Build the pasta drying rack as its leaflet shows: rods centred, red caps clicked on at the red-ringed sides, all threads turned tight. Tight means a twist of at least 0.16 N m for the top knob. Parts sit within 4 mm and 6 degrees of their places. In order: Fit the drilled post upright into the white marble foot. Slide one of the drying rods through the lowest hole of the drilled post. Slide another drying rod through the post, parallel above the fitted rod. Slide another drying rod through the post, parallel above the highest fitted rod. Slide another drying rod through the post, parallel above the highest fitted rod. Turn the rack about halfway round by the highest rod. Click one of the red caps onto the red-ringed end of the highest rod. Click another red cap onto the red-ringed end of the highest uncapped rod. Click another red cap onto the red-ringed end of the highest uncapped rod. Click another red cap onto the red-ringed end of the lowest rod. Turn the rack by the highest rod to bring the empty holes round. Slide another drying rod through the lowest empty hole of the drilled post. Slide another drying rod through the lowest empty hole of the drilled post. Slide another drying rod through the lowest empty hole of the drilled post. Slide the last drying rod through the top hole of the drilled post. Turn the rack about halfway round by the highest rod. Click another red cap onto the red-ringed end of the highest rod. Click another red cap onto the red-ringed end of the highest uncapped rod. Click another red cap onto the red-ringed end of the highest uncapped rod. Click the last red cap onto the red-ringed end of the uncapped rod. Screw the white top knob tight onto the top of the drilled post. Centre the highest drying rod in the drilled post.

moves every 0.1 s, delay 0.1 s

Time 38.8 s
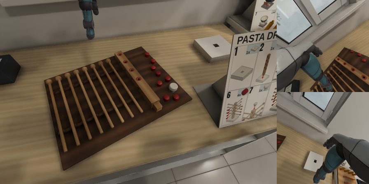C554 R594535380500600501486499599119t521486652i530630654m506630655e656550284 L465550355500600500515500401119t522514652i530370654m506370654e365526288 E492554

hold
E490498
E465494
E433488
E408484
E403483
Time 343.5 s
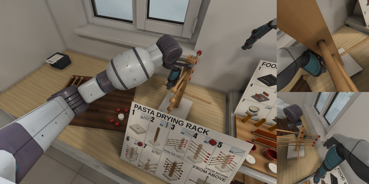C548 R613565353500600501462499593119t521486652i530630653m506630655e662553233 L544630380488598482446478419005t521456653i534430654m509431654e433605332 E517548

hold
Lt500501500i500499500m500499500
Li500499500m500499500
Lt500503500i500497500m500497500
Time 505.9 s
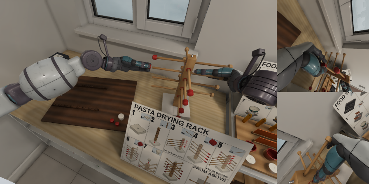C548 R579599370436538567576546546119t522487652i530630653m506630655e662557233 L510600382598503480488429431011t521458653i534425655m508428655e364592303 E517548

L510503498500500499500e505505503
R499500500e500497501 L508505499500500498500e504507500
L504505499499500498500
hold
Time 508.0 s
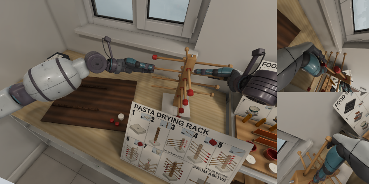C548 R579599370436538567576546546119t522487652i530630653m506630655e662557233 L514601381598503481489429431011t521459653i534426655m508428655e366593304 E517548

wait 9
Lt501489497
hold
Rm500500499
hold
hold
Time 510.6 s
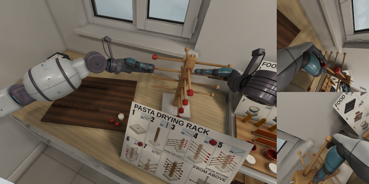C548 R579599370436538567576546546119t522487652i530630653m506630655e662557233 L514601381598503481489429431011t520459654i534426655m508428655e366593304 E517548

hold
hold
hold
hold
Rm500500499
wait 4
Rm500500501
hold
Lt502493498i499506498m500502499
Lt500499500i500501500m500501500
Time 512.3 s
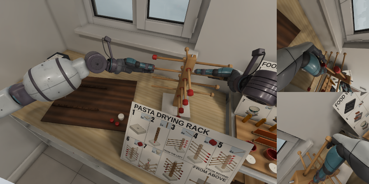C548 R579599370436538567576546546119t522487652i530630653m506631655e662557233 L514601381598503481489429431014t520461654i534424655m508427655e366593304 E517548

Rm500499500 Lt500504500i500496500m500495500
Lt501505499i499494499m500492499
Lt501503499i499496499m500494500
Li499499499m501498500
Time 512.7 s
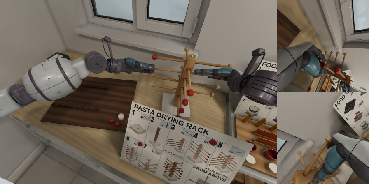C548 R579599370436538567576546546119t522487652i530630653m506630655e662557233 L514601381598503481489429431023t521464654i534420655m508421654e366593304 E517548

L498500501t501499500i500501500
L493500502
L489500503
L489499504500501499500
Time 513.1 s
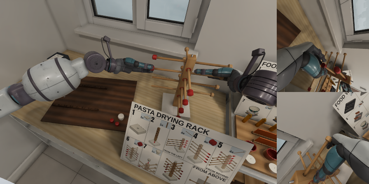C548 R579599370436538567576546546119t522487652i530630653m506630655e662557233 L513601382598503481489429431023t521464653i534420655m509420654e366592304 E517548

L492499503500502498500
L496500502500502498500
hold
hold
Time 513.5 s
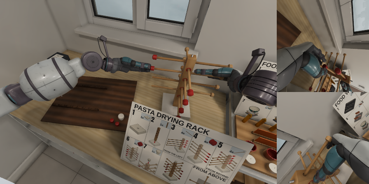C548 R579599370436538567576546546119t522487652i530630653m506630655e662557233 L510601383598501479486429431023t522464653i534420655m509420654e364592303 E517548

Lt500497500i500503500m500503500
Lt500494500i500505500m500505500
Li500505500m500505500
Lt500495500i500505500m500505500
Lt500495500i500505500m500505500
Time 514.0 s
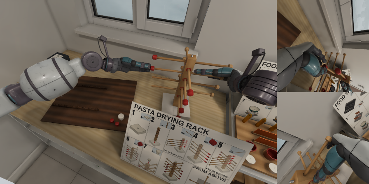C548 R579599370436538567576546546119t522487652i530630653m506630655e662557233 L510601383598501479486429431014t522459653i534424655m509424654e364592303 E517548

Lt500495500i500505500m500505500
Lt500495500i500506500m500505500
Lt500495500i500506500m500505500
Lt500495500i500506500m500505500
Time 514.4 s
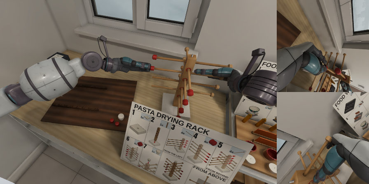C548 R579599370436538567576546546119t522487652i530630653m506630655e662557233 L510601383598501479486429431003t522454654i534430655m509430655e364592303 E517548

Lt500495498i499503499m499503499
Lt501485495i498507497m499507497
Lt502480492i498510496m499510495
Lt502477491i498512496m499511495
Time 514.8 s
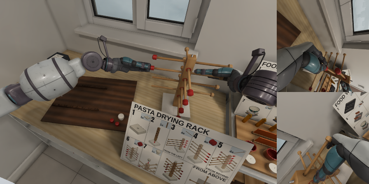C548 R579599370436538567576546546119t522487652i530630653m506630655e662557233 L510601383598501479486429431000t522448652i533435654m509435654e364592303 E517548

Lt503477491i497512495
Lt503476490i496512495m499511495
hold
Lt502481492i498511496m499509496
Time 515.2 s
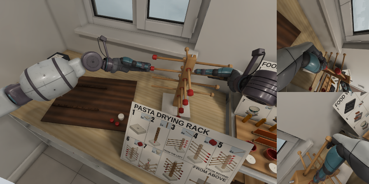C548 R579599370436538567576546546119t522487652i530630653m506630655e662557233 L510601383598501479486429431000t522446652i533436654m509437654e364592303 E517548

Lt501485494i498509496m498507496
Lt501486495i498508497m498506497
Lm499507497
Lt502482493i498510496m499508496
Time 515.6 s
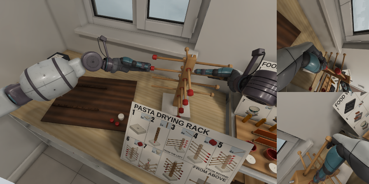C548 R579599370436538567576546546119t522487652i530630653m506630655e662557233 L510601383598501479486429431000t522446652i533436655m509437654e364592303 E517548

Lt501490496i499506498m499504498
Lt500496498i500502499m499501499
Lt500499499i500501500m499500500
Lt500501500i500499500m500499501
Lt500499499i500500499m500499500
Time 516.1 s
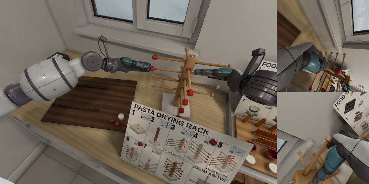C548 R579599370436538567576546546119t522487652i530630653m506630655e662557233 L510601383598501479486429431000t522447652i535435655m508436654e364592303 E517548

Li499501499
hold
hold
Lm500501500
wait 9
Li500502500
Lt500498500
hold
Li499502499
hold
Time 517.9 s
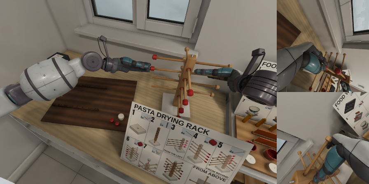C548 R579599370436538567576546546119t522487652i530630653m506630655e662557233 L510601383598501479486429431000t522448653i534436655m508436654e364592303 E517548

hold
hold
hold
hold
hold
hold
Lm500501500
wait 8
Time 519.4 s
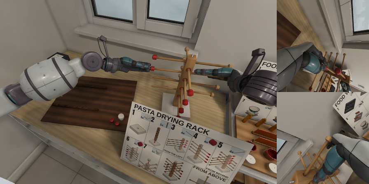C548 R579599370436538567576546546119t522487652i530630653m506630655e662557233 L510601383598501479486429431000t522448653i534436655m508436654e364592303 E517548

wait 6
L502501500
L503501499
L504501499
Rm500501500 L504500499
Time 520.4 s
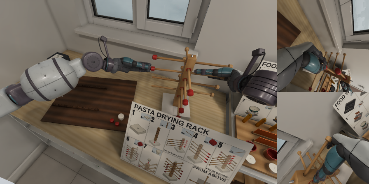C548 R579599370436538567576546546119t522487652i530630653m506630654e662557233 L510601382598501479486429431000t522448653i534436655m508437654e365593303 E517548

R497500501 L506500498
R494500501 L507500497
R492500502m500499500 L509500497
R490500502m500497501 L511500496t501493498i499504499m500501500
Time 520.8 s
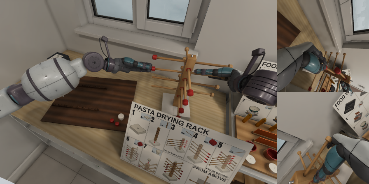C548 R579599370436538567576545546119t522487652i530630653m506633654e662557233 L512601382598501479486429431000t522448653i534436654m508439653e365593303 E517548

R488500502m500496501 L512500495t502482493i498509497m500505498
R486500502m500494502e496509508 L513500494t503472488i496513494m499509496
Rm500492502 L513500494t503472488i496513494
R486500502m500491503 Lt502477491i497511495m500506498
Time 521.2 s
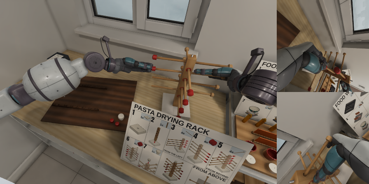C548 R579599371437539567577545546119t522486652i530630653m506636653e662558233 L513601382598501479486429431000t522446652i533437654m507441651e366593304 E517548

Rm500490503 Lt503478491i497513495
Rm501489503 Lt503477491m500506498
Rm501488504 Lt502477490m499507497
Rm501488504 Lt502476489i496514494
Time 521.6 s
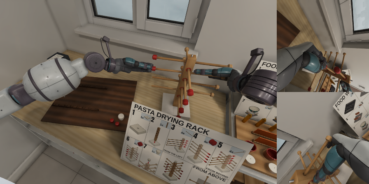C548 R579599370437539567577545546119t522486652i530630653m506634653e661558233 L513601382598501480486429431000t523444652i534436655m508441651e366593304 E517548

Rm500489504
Rm500489503 Lt502476489i496515493m500508496
hold
Rm500490502 Lt502478490
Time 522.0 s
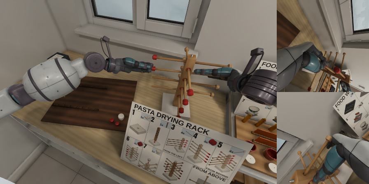C548 R579599371437539567577545546119t522487652i530630653m506630655e662558233 L513601382598501480487429430000t523441651i536435655m507442651e366593304 E517548

Li494515494
Lt502485493i494513495m501505498
Lt501489496i495512496m501503499
Rm499493502 Lt501494498i496510497m501501500
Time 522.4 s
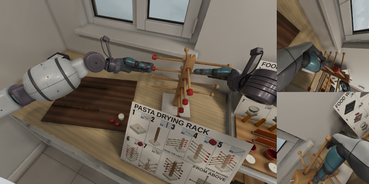C548 R579598371437540567577544546119t522487652i530630653m506629655e662558234 L513601382598501480487430430000t522439650i535434655m507442651e366593304 E517548

Lt500498500i497508497m501499501
Lt499502501i498506498m501497502
Rm500494502 Lt499503501
Ri500499500
hold
Ri500498500 Lm501496502
R490502503i500498500 L509503497
R494502502i500497501 L506503498
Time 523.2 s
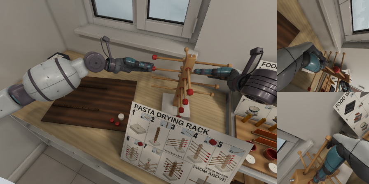C548 R579598371437540567577544546119t522487652i530628654m506630655e661558234 L513601382598501480487430430000t523441651i535434656m508442651e366593304 E517548

R498502501i500496501m500494501 L503503499
R501502500501501502500i500495502m500496501 L500502500
R505502499i500495501m500498500 L497502501499501500500
R510501498i500495501m500501500 L494502501
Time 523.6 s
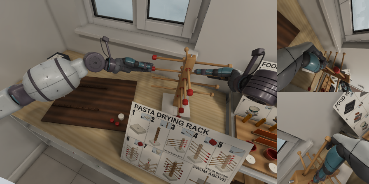C548 R579599370437539567576545546117t522487652i530623655m506625656e662558233 L512601382598501479486429431000t523441651i535434656m508442652e366593304 E517548

R510500498i500499500m500503499 L494501501
Ri500507499m500505499 L496500501t498505501i498503498m501495502
Ri500509498
Ri500507498m500503499 Lt498503501i498504498m500496502
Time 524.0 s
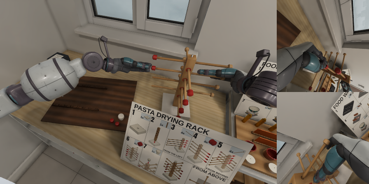C548 R582599369437538568576545546119t522486652i530625655m506628655e662558230 L511601382598501479486429431000t523441651i535433656m508441652e365593303 E517548

Lt499498500i497507498m500498501
Lt499497499i497508497m500499500
Lt499499500i498508498m500499501
Lt499504501i499505498m501496502
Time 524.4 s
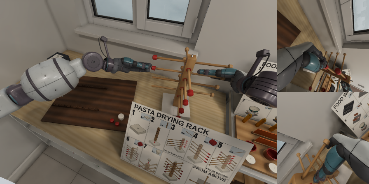C548 R582599369437538568576545546119t522487652i530624655m506630654e662558230 L511601382598501479486429431000t523440651i535433656m508441651e365593303 E517548

Lt499506502i499504499m500495503
Lt499507501i499503499m500494503
Lt500506501i499503499
Li499503499m499494503
Lt500505501
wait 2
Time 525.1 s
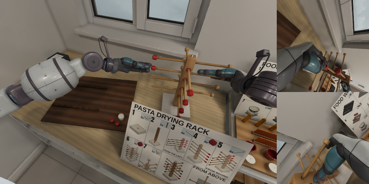C548 R582599369437538568576545546119t522487652i530624655m506630654e662558230 L511601382598501479486429431000t523442650i535433656m507441652e365593303 E517548

hold
Li500501500
Lt501503500
hold
Lt501502500
hold
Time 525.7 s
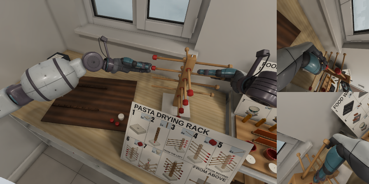C548 R582599369437538568576545546119t522487652i530624655m506630654e662558230 L511601382598501479486429431000t523447650i535434656m507435655e365593303 E517548

Lt501495498i499504498m500503498
Lt503484494i498509496m500509495
Lt504477490i497512494m500512493
Lt503486495i497508497m500507497
Lt501495498i498504499m501501500
Lt500504501i498501500m501496502
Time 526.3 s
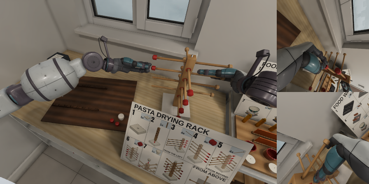C548 R582599369437538568576545546119t522487652i530624655m506630654e662558230 L511601382598501479486429431000t524441649i537435655m506442651e365593303 E517548

Lt500506501i499500500m501495502
Lt499505501
hold
Li500501500
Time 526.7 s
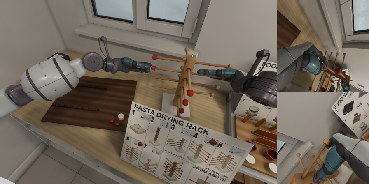C548 R582599369437538568576545546119t522487652i530624655m506630654e662558230 L511601382598501479486429431000t523445650i536433655m507439653e365593303 E517548

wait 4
Li499501500
Lm501500501
Lt499500501m501501500
Li500502499
hold
hold
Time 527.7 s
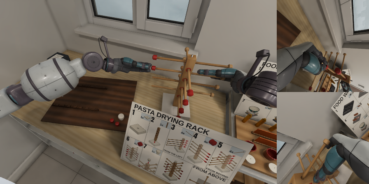C548 R582599369437538568576545546119t522487652i530624655m506630654e662558230 L511601382598501479486429431000t523447651i535435655m509437654e365593303 E517548

Li499501500
hold
hold
Li499502499
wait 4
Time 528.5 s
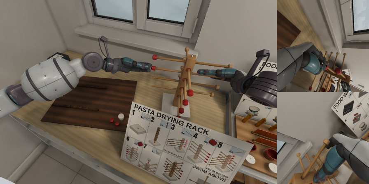C548 R582599369437538568576545546119t522487652i530624655m506630654e662558230 L511601382598501479486429431000t523447651i535434655m509437654e365593303 E517548

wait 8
Li499502500
hold
Li499503499
hold
hold
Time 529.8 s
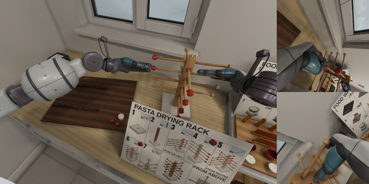C548 R582599369437538568576545546119t522487652i530624655m506630654e662558230 L511601382598501479486429431000t523447651i534435656m509437654e365593303 E517548

hold
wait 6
R505504500 L488500501501501501500
R510509499500499500500 L476500502503502503500t499503500i500499500m500498500e485486493
R509517498 L470500497507505509500t499511501i501490502m500491501
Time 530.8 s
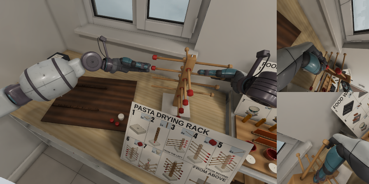C548 R583600369437538568576545546119t522487652i530624655m506630654e662558229 L508601382598502478486429431000t523447651i534435655m509437654e364592302 E517548

R503522499e500505498 L472501488512508516500t499517501i501489500m500485501
R500526499e498509502 L476502483515510520500t499515501i500484501m500486500
R500526500e497514500 L477504482516511521500i499492499
R498522500e496519500 L478508481516512522500i499496499
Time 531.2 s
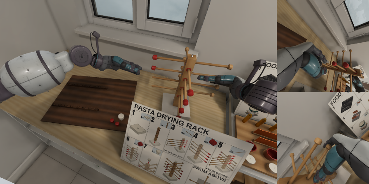C548 R585608369436538567576545547119t522487652i530624655m506630654e662560228 L497603378592527470492439421020t521463652i535421656m509422655e356582300 E517548

R495514502e496517501 L479510480517512522500
R492509501e496515503 L479516479517512522500t500500501i500501499
R491502502e496512504 L479517480516512521500
R490499502e496511505 L479522479516512521500t500499501
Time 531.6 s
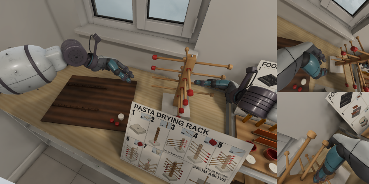C548 R583613370436538567576545547119t522487652i530624655m506630654e661567229 L487609369573559467494457410023t521465653i534421655m509421654e351573298 E517548

R490500502e496511505 L480525479516512521500
R493499502e497507503 L481529478516512522500t500499500
L481532478516511522500
L481537477516511522500
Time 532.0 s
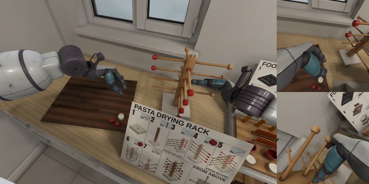C548 R579613370436538567576545547119t522487652i530624655m506630654e659571230 L478621361547584473488476404022t521464653i534421655m509421654e348569295 E517548

L481542477516511521500
L481544477516512521500
R500500500 L481547477516511521500
L484546480514509518500
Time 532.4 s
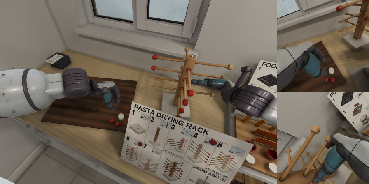C548 R579614370436538567576545547119t522487652i530624655m506630654e659571230 L469638353517598489477493403022t521463653i534421655m509421654e346570291 E517548

L489542485510507514500
L494533492506504508500
L498523497
L499512500
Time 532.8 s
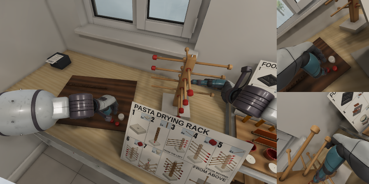C548 R579614370436538567576545547119t522487652i530624655m506630654e659571230 L464653348500600501470501405022t521463653i534421655m509421654e347576289 E517548

hold
hold
hold
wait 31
L499510499499500501500
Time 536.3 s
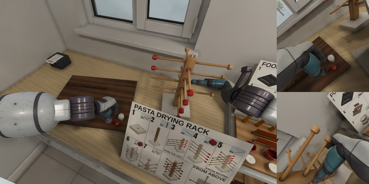C548 R579614370436538567576545547119t522487652i530624655m506630654e659571230 L464655348500600501470501405022t521463653i534421655m509421654e347578288 E517548

L498520499e502505501
L498524499
L499518500
L500511499
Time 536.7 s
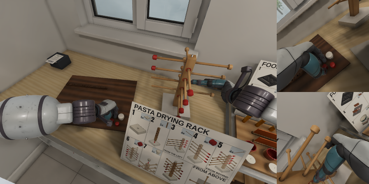C548 R579614370436538567576545547119t522487652i530624655m506630654e659571230 L463662348499600500470500405022t521463653i534421655m509421654e348579288 E517548

hold
hold
Lt500498500i499502500m500501500
Lt500495500i499505500m500505500
hold
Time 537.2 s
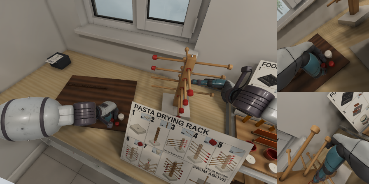C548 R579614370436538567576545547119t522487652i530624655m506630654e659571230 L463664348499600500470500405022t521463653i534421655m509421654e348581288 E517548

Lt500495500i500505500m500505500
Lt500501500i501500500m500505500
Lt500498500i500501500m501500500
Lt501494498i499503499m500501499
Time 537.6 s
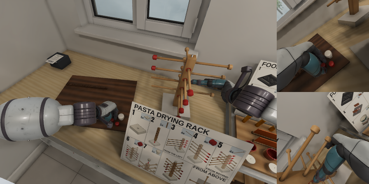C548 R579614370436538567576545547119t522487652i530624655m506630654e659571230 L463664348499600500470500405015t521461654i534425655m509426655e348581288 E517548

Lt501490497i499505498m500502498
hold
Lm500504499
Li499505499
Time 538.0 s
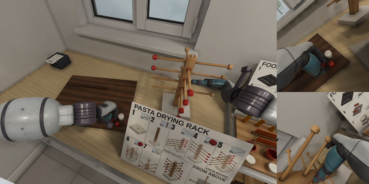C548 R579614370436538567576545547119t522487652i530624655m506630654e659571230 L463664348499600500470500405013t521459653i534425654m509426654e348581288 E517548

hold
hold
hold
hold
